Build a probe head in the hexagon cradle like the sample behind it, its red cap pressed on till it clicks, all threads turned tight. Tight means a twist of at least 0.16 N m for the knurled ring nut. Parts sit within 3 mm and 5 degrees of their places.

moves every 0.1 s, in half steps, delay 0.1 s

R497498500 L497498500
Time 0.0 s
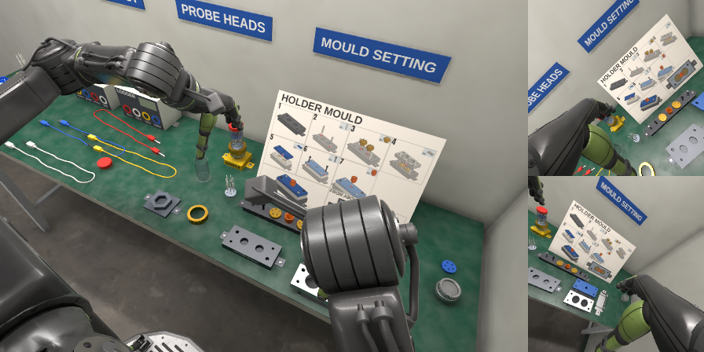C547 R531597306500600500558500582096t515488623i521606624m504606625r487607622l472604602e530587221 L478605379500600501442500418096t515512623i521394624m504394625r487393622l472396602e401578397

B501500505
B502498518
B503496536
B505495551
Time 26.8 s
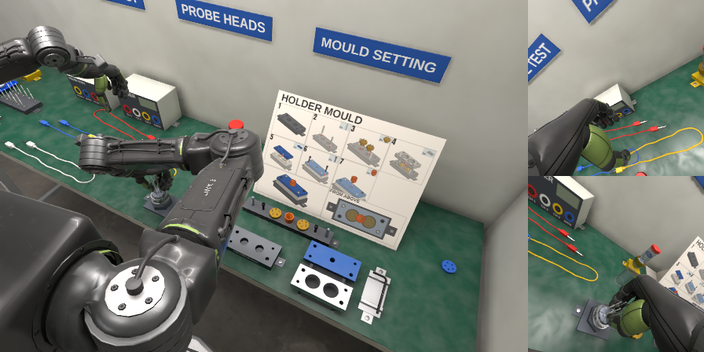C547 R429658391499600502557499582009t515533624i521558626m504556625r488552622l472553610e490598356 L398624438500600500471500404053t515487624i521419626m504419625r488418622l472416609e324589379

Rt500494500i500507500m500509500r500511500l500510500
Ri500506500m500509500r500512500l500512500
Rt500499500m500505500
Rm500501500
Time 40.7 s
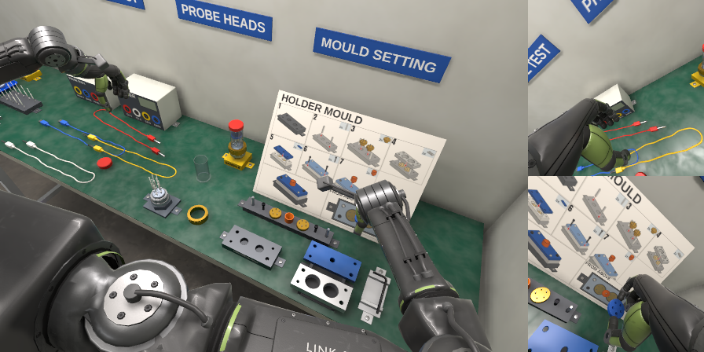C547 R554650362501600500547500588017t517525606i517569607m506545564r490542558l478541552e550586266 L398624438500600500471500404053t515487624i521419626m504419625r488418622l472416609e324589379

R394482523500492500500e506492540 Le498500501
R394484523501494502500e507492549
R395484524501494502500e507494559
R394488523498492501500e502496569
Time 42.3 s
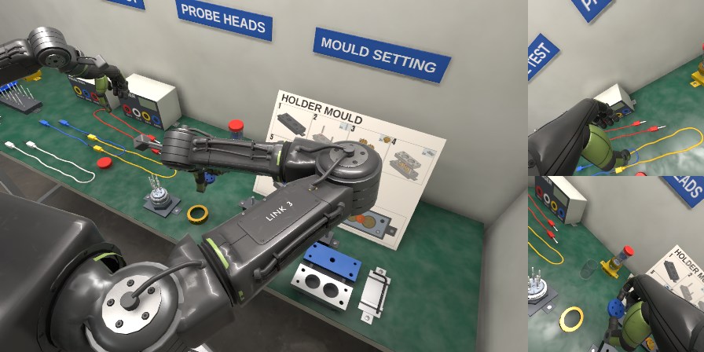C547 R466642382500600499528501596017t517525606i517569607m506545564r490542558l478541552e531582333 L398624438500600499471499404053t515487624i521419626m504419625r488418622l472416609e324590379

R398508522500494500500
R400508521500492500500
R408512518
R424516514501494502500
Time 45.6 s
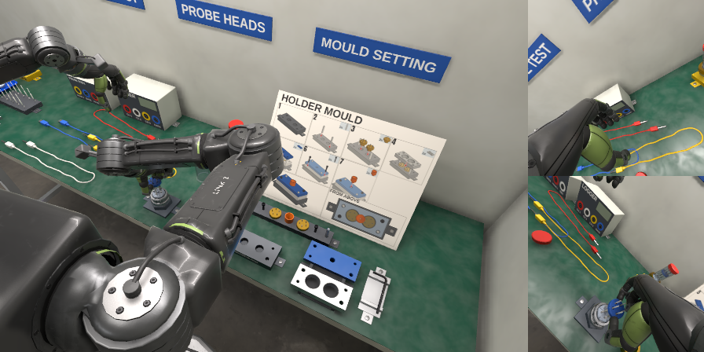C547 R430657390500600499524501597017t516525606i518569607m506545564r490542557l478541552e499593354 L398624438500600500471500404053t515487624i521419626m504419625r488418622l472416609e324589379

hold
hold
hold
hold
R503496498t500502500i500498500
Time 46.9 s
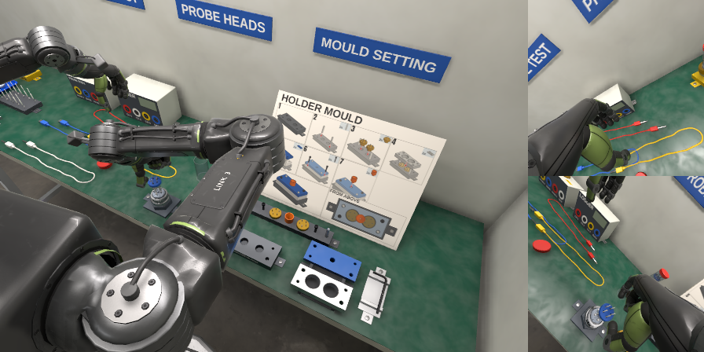C547 R430647390501600499524501597028t516518606i516576608m506544570r490541562l478540555e500589354 L398624438500600500471500404053t515487624i521419626m504419625r488418622l472416609e324589379

Rr500500502l500500502
Rr500500502
hold
R505498497r500500502l501500501 L505498497
R521492495 L520504491
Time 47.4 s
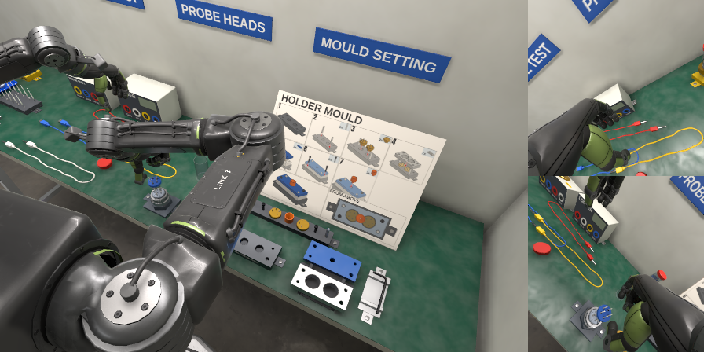C547 R430645390501600499524501597028t516517606i516576608m506544574r490541565l478540558e500587354 L398624438500600500471500404053t515487624i521419626m504419625r488418622l472416609e324589379

R543486492e536484485 L539512483
R567478487l500499501 L560520475
R583472486 L577526471
R593468484 L586530467
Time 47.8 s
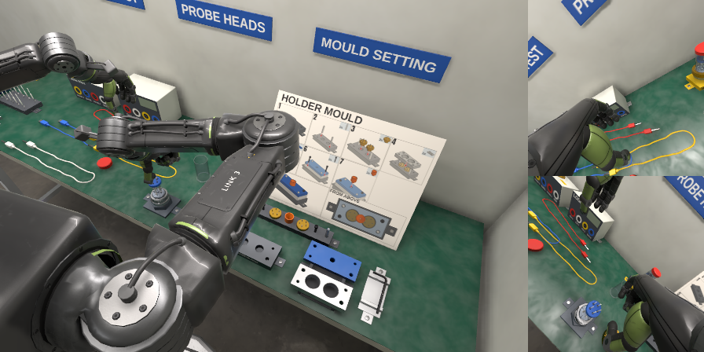C547 R438643389501600499524501597028t516517606i516576608m506544574r490541566l478540559e508584351 L405627435500600500471500404053t515487624i521419626m504419625r488418622l472416609e329591381

R598468483e584478439 L588532465
R598468483502500499500l501500500e581474431 L586532467
R595468482 L585532468
R595468482500500500500 L585534468e575516516
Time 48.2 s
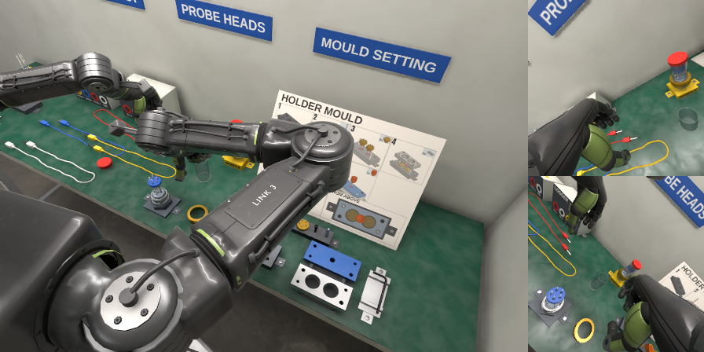C547 R462635386501600499524500597028t516517606i516576608m506544574r490541566l479539559e530579333 L426635428500600500471500404053t515487624i521419626m504419625r488418622l472416609e347596388

R596468484 L586534467e580514513
R598470483 L585534468e581520507
R598470483 L580538468e577522502
R596468484 L567540473
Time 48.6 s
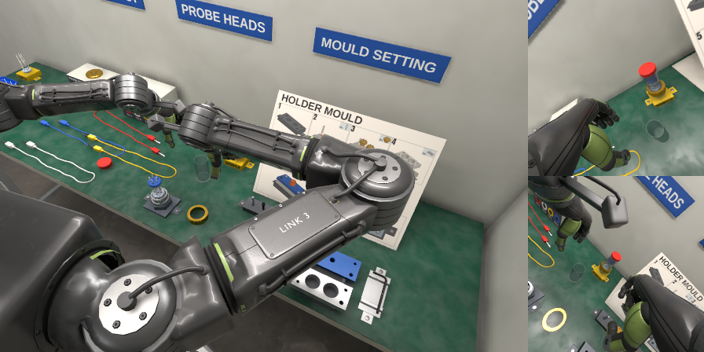C547 R483629382500600499524501597028t516517606i516576608m506544574r490541566l479539559e543577313 L445643421500600500471500404053t515487624i521419626m504419625r488418622l472416609e364600390

R595470482 L550536480
R593472484503500500500 L528530488
R592476485 L511522492
R583482486 L500512497502500499500
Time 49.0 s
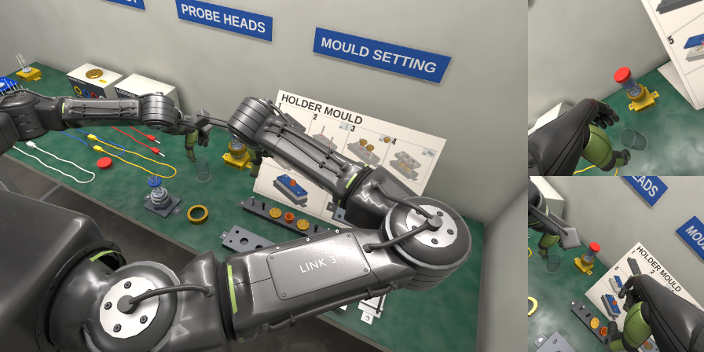C547 R502624379500600500524500597028t516517606i516576608m506544574r490541566l479539559e548578298 L455650418500600500471500404053t515487624i521419626m504419625r488418622l472416609e371603389

R571488487
R548496491
R524504496
R508508497
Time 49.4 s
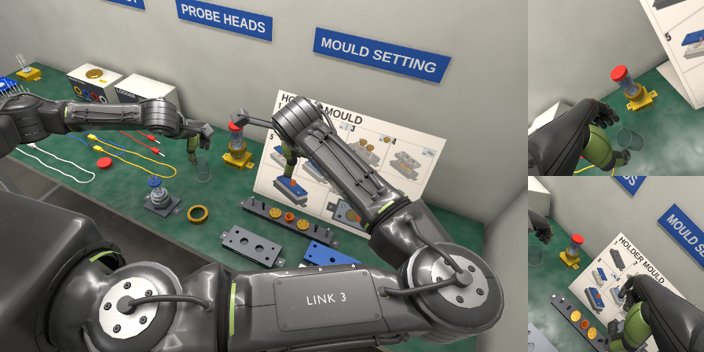C547 R518621377500600500524500597028t516517606i516576608m506544574r490541566l479539559e550580286 L455652418500600500471500404053t515487624i521419626m504419625r488418622l472416609e371604388

R500508497
hold
R499498498
hold
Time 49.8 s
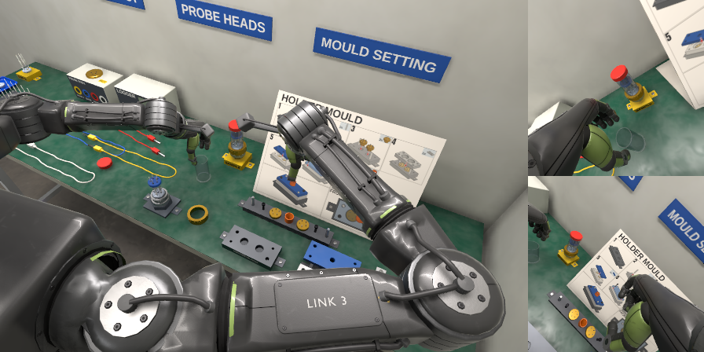C547 R519623377500600500524500597028t516517606i516576608m506544574r490541566l479539559e551580285 L455652418500600500471500404053t515487624i521419626m504419625r488418622l472416609e371604388

hold
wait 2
R494498499
R493496500
hold
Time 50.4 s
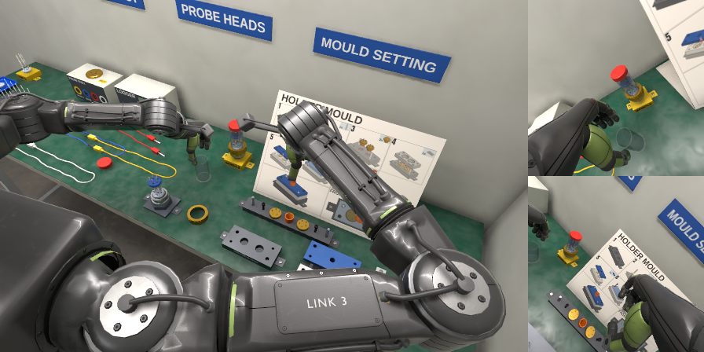C547 R519623377500600500524500597028t516517606i516576608m506544574r490541566l479539559e551580286 L455652418500600500471500404053t515487624i521419626m504419625r488418622l472416609e371604388

hold
R496498498
hold
L497504500
L496520501
L496532501
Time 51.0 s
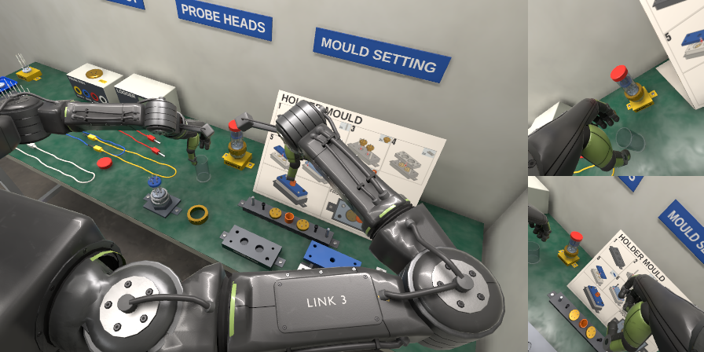C547 R519623377500600500524500597028t516517606i516576608m506544574r490541566l479539559e551580286 L455653418500600500471500404053t515487624i521419626m504419625r488418622l472416609e371605388

L496536501
L499532498500500500500t500490500i500509500m500510500r500510500l500509500
L498524497t500487500i500512500m500512500r500512500l500511500
L498514497t500488500i500512500m500512500r500512500l500511500
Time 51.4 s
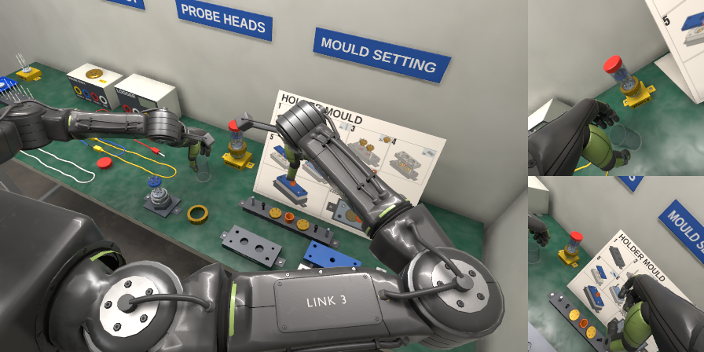C547 R518623377500600500524500597028t516517606i516576608m506544574r490541566l479539559e551580286 L455660418500600500471500404049t515485624i521421626m504421625r488420622l472418609e371609387

Lt500498499i500503499m500501499r500507500l500507500
Lt500494498i500503498m500499499
L497504500t501489497i500504498m500500499
Lt501489498
